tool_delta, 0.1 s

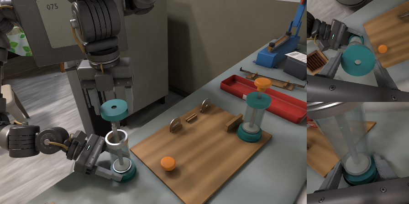R -119 516 411, 91 39 -16, -17 0 -98, 67. L -111 314 423, 0 100 0, 100 0 2, 67. Camera 544, -3 58 81, 100 5 0

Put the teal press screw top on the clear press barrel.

R500500500500500500493 L487495512500500495494
